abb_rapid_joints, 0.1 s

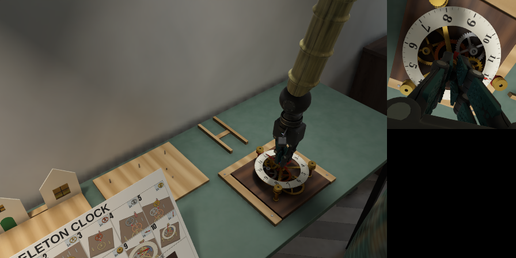R joints 129 10 -2 120 -29 -10 99, 602 -295 112, 0 0 -100, 98 19 0, 9. Torso joints 822. Base. Camera 79 381 918, 65 -41 -64, -56 -83 -3
MoveAbsJ [128.8,10.3,-2.2,119.8,-29.4,-9.5,98.8], vmax, fine, tool0;
g_MoveTo 8.6;
Set_torso [821.7];
Set_base [0.0,0.0,0.0];

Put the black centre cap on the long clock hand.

MoveAbsJ [128.0,10.2,-2.2,119.5,-29.3,-9.1,98.8], vmax, fine, tool0;
g_MoveTo 0.0;
Set_base [0.1,0.0,0.0];
